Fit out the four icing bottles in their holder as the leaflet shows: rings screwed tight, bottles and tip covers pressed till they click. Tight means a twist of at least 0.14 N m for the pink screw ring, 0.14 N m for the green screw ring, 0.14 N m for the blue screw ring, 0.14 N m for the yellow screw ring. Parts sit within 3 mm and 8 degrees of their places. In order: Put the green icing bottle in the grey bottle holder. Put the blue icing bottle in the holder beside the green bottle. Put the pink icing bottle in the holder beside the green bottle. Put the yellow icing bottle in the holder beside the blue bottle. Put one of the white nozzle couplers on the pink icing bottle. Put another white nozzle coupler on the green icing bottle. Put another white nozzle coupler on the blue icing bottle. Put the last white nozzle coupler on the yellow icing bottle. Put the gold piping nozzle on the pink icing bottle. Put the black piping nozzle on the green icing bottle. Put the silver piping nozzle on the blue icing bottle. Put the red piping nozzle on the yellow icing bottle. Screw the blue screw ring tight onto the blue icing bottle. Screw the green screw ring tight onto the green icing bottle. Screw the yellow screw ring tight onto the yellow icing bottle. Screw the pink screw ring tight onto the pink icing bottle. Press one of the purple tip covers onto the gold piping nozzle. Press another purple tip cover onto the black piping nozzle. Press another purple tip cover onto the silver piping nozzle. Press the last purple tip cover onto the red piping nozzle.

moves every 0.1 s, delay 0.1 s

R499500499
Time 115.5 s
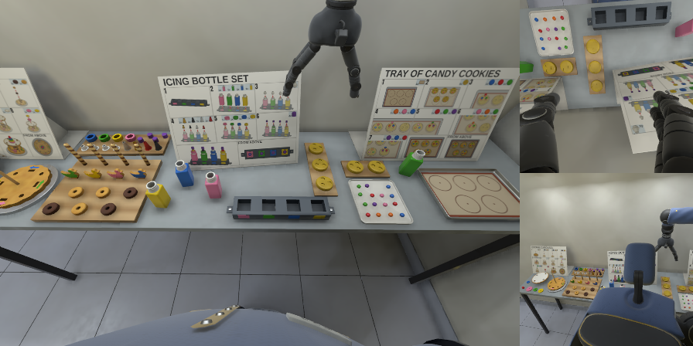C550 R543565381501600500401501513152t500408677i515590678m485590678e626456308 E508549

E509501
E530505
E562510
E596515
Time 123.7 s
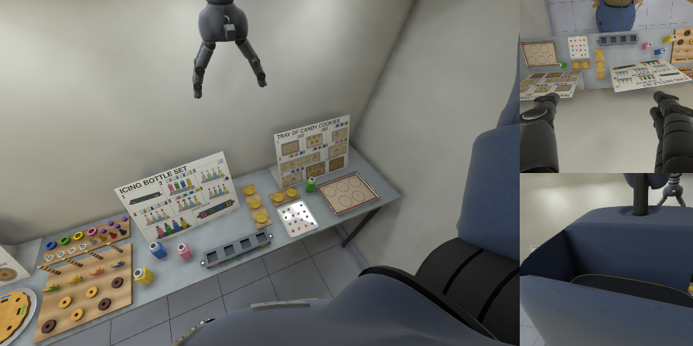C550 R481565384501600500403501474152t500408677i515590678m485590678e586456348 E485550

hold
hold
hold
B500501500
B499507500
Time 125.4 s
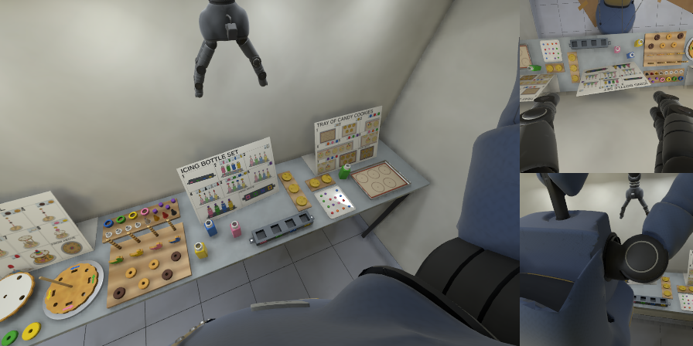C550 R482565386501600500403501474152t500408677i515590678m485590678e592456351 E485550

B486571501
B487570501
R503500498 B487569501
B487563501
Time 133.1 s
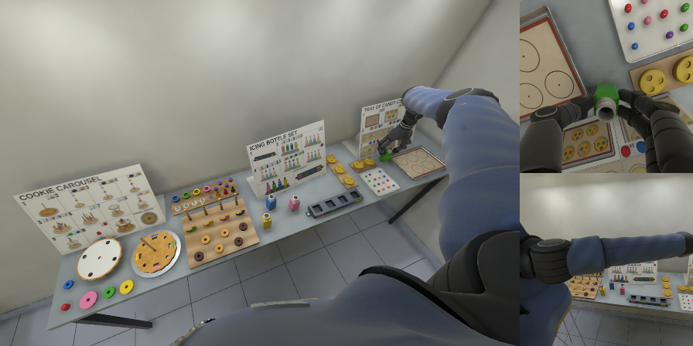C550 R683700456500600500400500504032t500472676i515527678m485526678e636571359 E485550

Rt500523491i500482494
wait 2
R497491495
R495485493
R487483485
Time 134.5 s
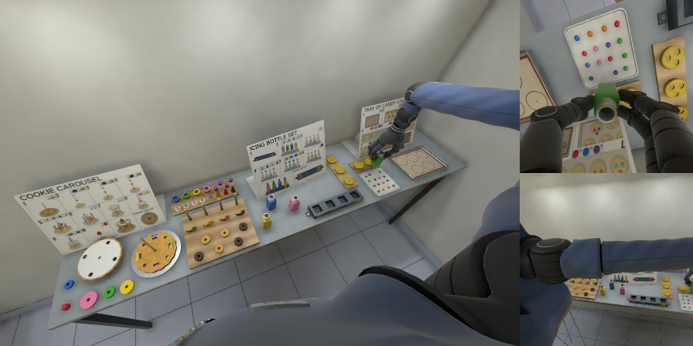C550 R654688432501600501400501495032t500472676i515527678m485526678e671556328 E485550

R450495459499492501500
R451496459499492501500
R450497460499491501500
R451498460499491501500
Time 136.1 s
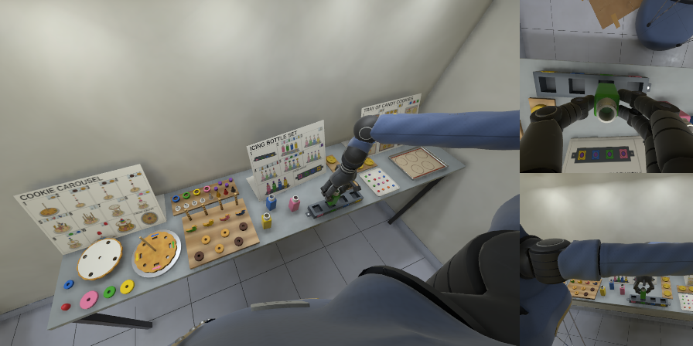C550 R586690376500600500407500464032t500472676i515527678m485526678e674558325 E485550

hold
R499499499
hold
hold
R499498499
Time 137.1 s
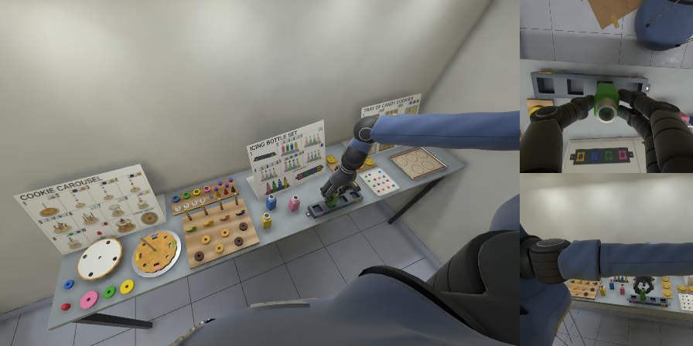C550 R586690376500600500407500464032t500472676i515527678m485526678e674558325 E485550

R501510500
R501515500
R501518499
R500517498
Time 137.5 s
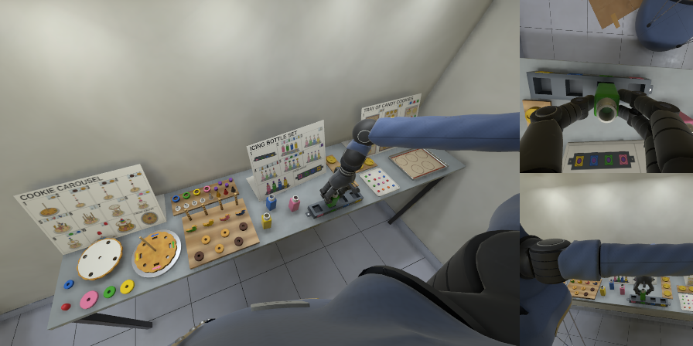C550 R586694377500600500407500463032t500472676i515526678m485526678e673561326 E485550

R500514499
R500510499
R500509498
R500510498
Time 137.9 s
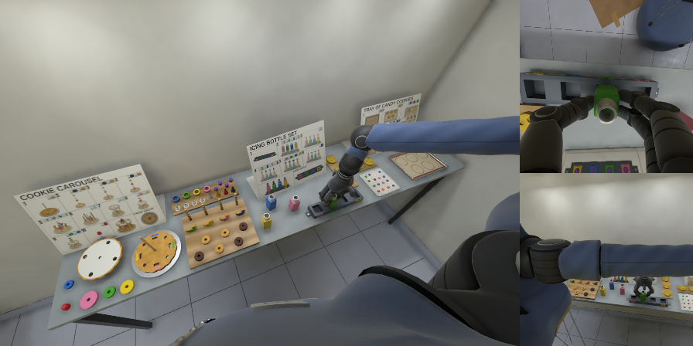C550 R587699377500600500407500463032t500472676i515526677m485526677e672562327 E485550

hold
hold
R499505499e493501509
R499502499
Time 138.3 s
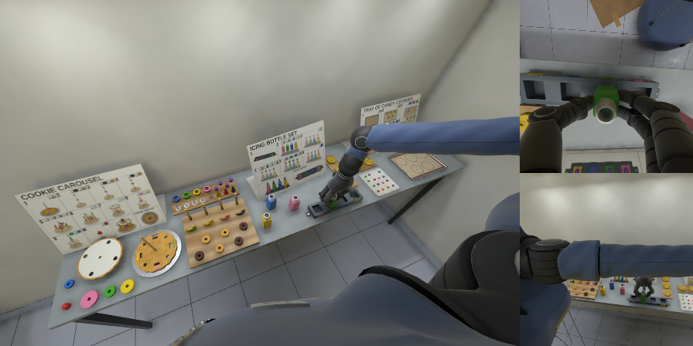C550 R587699377500600500407500463032t500472675i515526677m485526677e672562328 E485550

R499499499500499500500
R499496499
R499496499
hold
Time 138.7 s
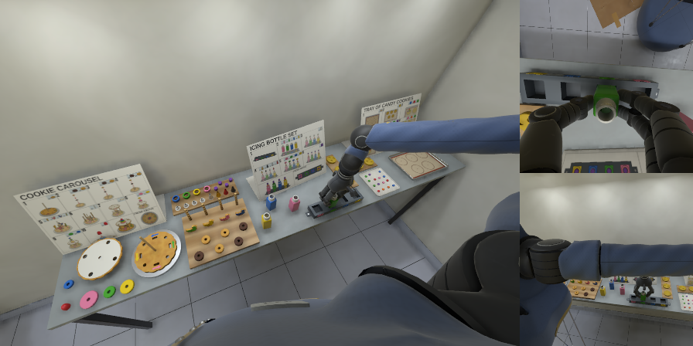C550 R586699376500600500407500462032t500472676i515526677m485526677e672561327 E485550

hold
Rt500512497i500491498m500491498
R499497499t500500499i500499500m500499500
Rt500499500i500501500m500501500
Rt500498500i500503500m500503500
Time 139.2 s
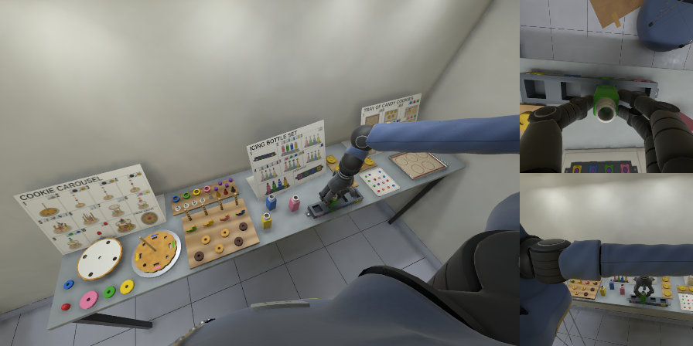C550 R586698376500600500407500462036t500469676i515528678m485527678e672561327 E485550

Rt500497500i500504500m500504500
Rt500496500i500506500m500506500
Rt500495500m500505500
Rt500498500m500504500
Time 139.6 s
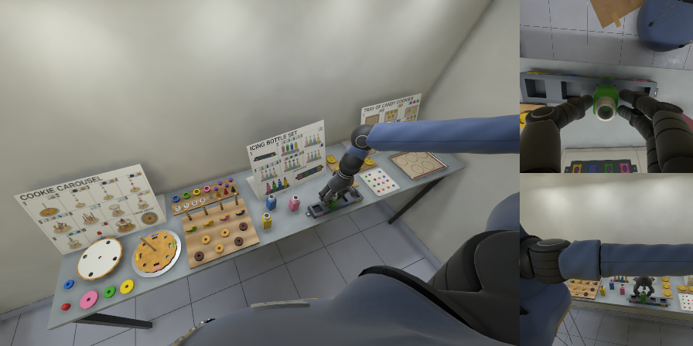C550 R586698377500600500407500462046t500464676i515533678m485533678e672561327 E485550

Rt500499500i500502500
hold
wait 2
R499489498t500499500i500501500m500501500
R498477498
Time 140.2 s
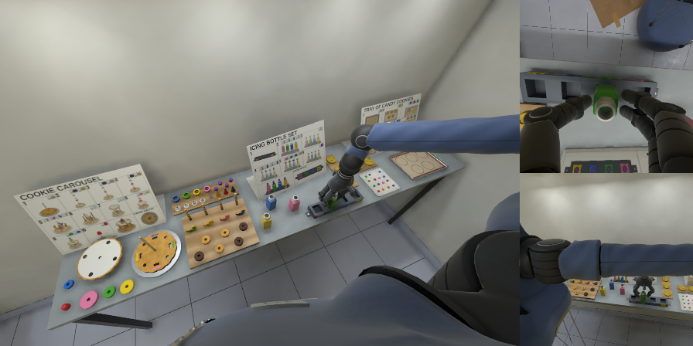C550 R586697376500600500407500462048t500464676i515534678m485534678e672561326 E485550

R493460499
R484450499500499500500
R465451499500497500500e482489525
R449461498499495499500e469493542
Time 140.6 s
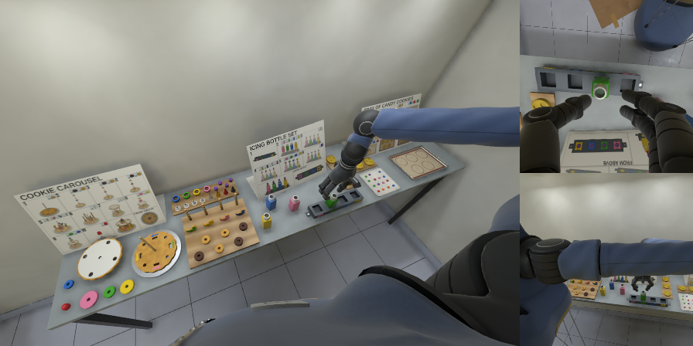C550 R579678377499600501408500461049t500463676i515535678m485535678e672556328 E485550

R438474499499495499500e457498553
R434486499499495499500e451501556
R432495499499495500500e445504556
R432501499500495500500e442507553
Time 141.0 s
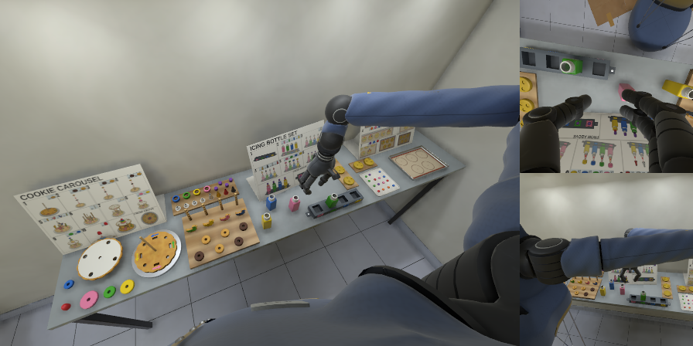C550 R553671376500600500411500454049t500463676i515535678m485535678e655555348 E485550

R433507498500495500500e440511549
R436512498500495500500e436511545
R440519498500495500500e436499542
R446524498500496501500e437489537
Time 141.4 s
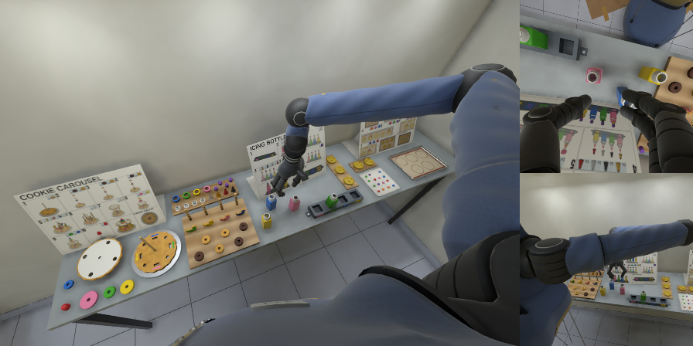C550 R525677376501600500415501447049t500463676i515535678m485535678e629557367 E485550

R464524499e454496524
R483521499500499501500
R497513499
R501504499
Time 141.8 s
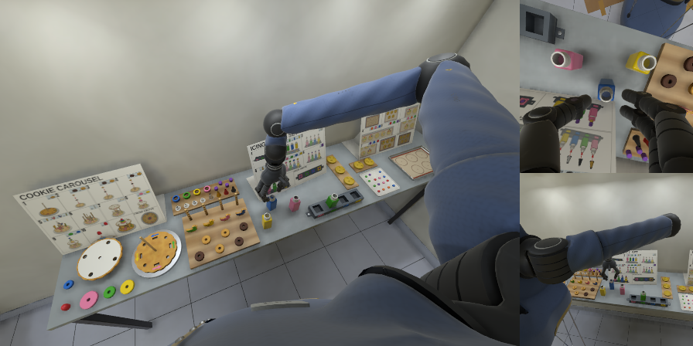C550 R515685375501600500416500446049t500463676i515535678m485535678e617557373 E485550

hold
hold
hold
hold
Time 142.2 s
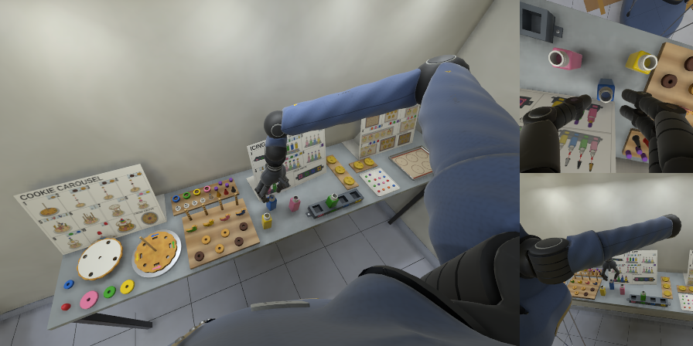C550 R515685375500600500416500446049t500463676i515535678m485535678e617557373 E485550

hold
hold
R502500499
hold
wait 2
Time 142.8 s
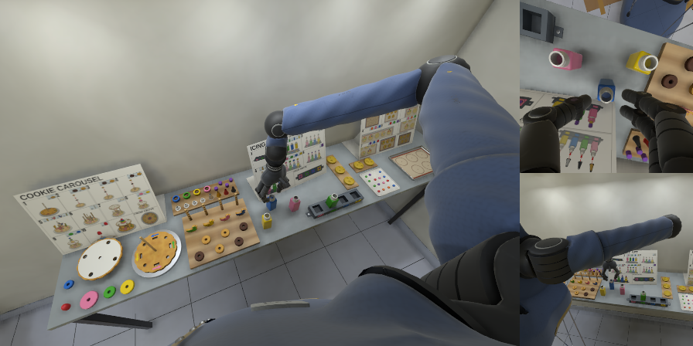C550 R515685375500600500416500446049t500463676i515535678m485535678e618557373 E485550

R500507498501501500500
R500516498501502500500
R501524498
R501528499500501500500
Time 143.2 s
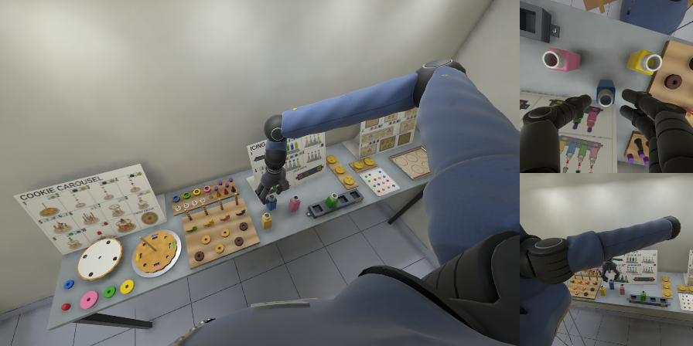C550 R515691375500600500415500447049t500463676i515535678m485535678e617561373 E485550

R501527499
R501520499t500504500i500496500m500496500e492511502
R501510499i500495500m500495500
Rt500504500i500495500m500495500
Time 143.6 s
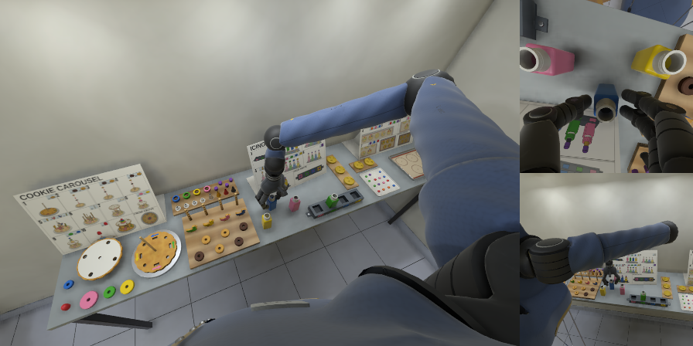C550 R515700375500600500415500448043t500466676i515532678m485531678e615566373 E485550

R501499499t500504500i500495500m500495500
Rt500504500i500495500m500495500
Rt500504500i500495500m500495500
Rt500499500i500495500m500499500
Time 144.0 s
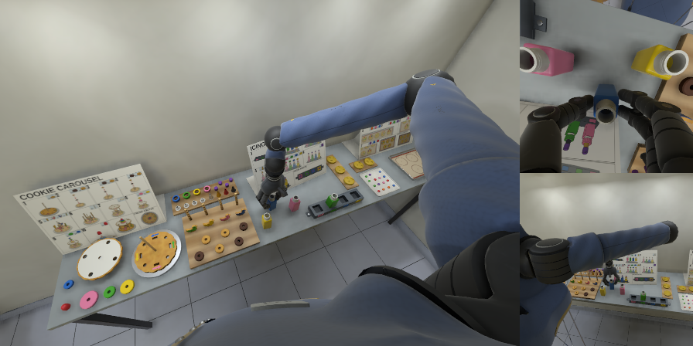C550 R515700375500600500415500447035t500470676i515527678m485528678e615566373 E485550

Rt500504499i500497499m500497499
Rt500513496i500491497m500490497
Rt500522493i500486495m500484495
Rt500523491i500484494m500483494
Rt500523491i500483494m500482494
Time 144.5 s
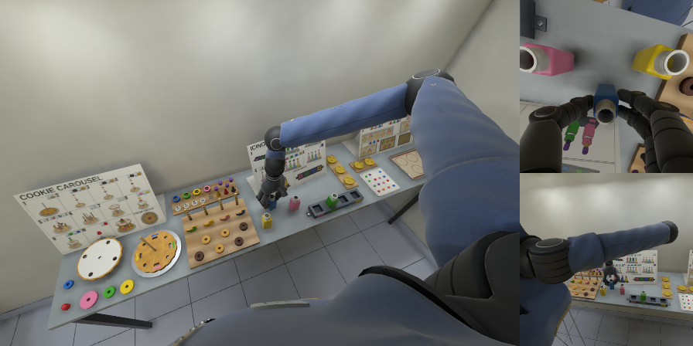C550 R515700375500600500415500448032t500471676i515526678m485526678e615566373 E485550

Rt500522492i500482494
hold
hold
R500491499
R501480499
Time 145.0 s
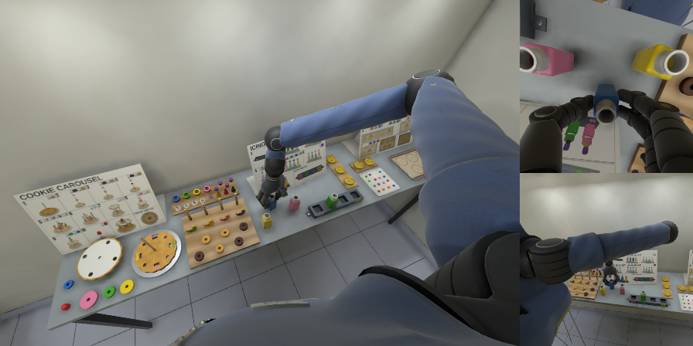C550 R515699375500600500415500447032t500472676i515526678m485526678e615565373 E485550

R505464499500498500500
R512453499500495500500
R524451501500488500500e524468491
R537455502499481500500e533469484
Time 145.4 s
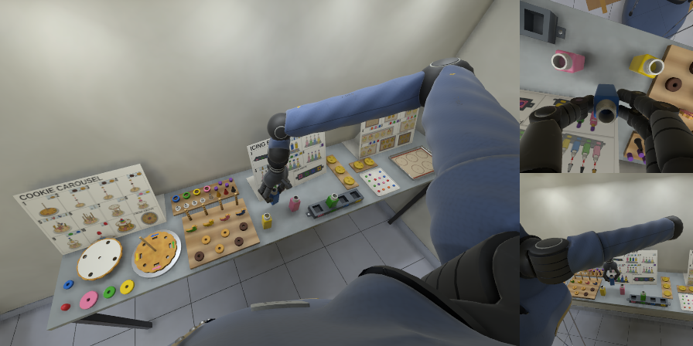C550 R523679376500600501422500437032t500472676i515526678m485526678e623554370 E485550

R548463502499476500500e541473477
R554470502500474500500
R558477503500474499500
R560482504500474499500
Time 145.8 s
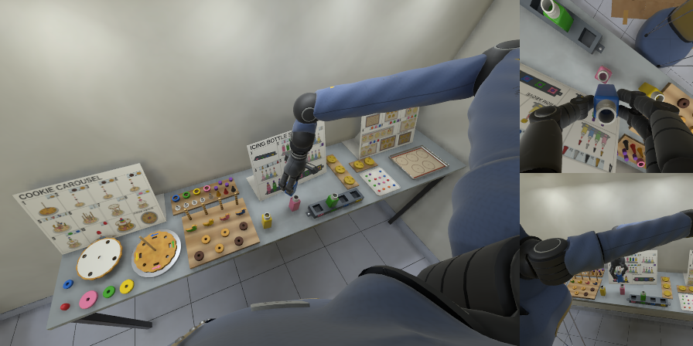C550 R545666378500600501451501413032t500472676i515526678m485526678e644544357 E485550

R560488503499474499500e542493464
R560492503500474500500e539495462
R561496504500474500500e537499461
R561501503500475499500e533501463
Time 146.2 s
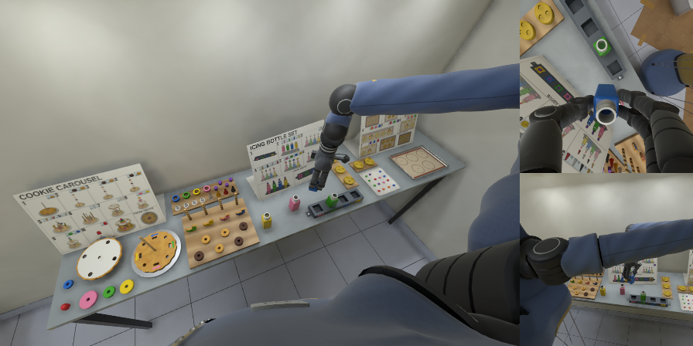C550 R568665379499600500482500402032t500472676i515526678m485526678e665543338 E485550

R560507503501475499500e529504464
R558513503501474499500e525507467
R555522503500475499500e519509474
R549529503500477500500e512508481
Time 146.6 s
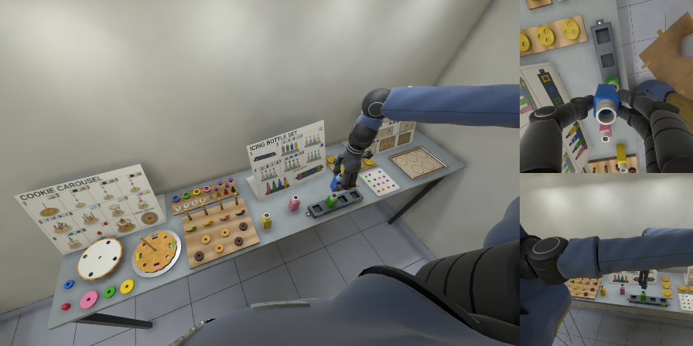C550 R592671382500600500519500402032t500472676i515526678m485526678e677546321 E485550

R536539502501483500500
R522543501501490499500
R509536499501495499500
R502524499
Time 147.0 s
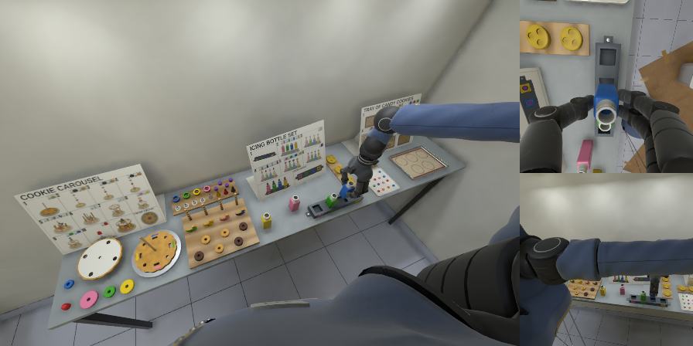C550 R604689382500600499537499407032t500472676i515526678m485526678e678550318 E485550

R499510498
hold
hold
R499499499
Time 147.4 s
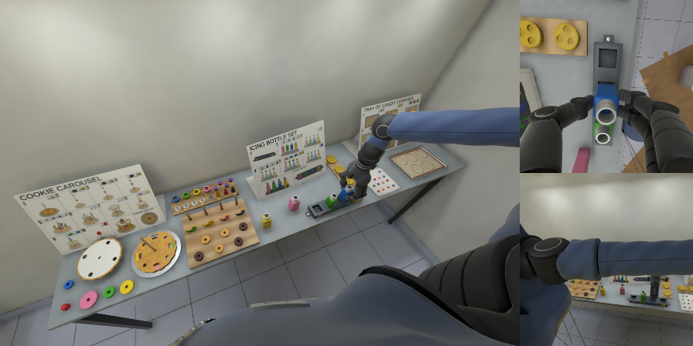C550 R604690382500600500537500407032t500472676i515526678m485526678e678551319 E485550

hold
hold
R499499499
R498498499
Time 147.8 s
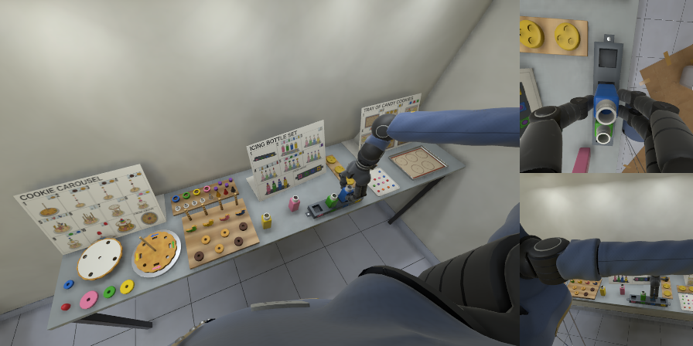C550 R603691382500600500537500407032t500472676i515526678m485526678e678551319 E485550

R498498499
hold
hold
R501504499500501500500
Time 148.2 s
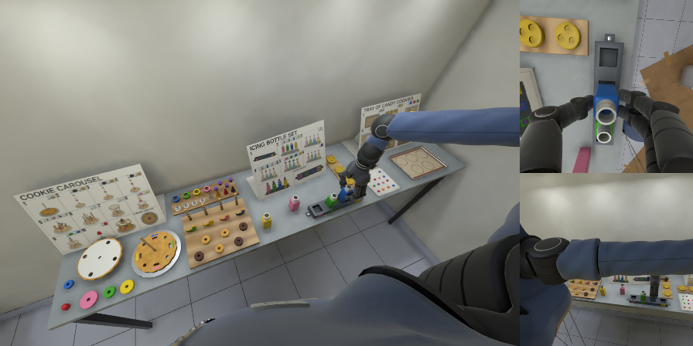C550 R603691382500600500537500407032t500472676i515526678m485526678e678551319 E485550

R502509499
R502515499
R500517499
R500515499
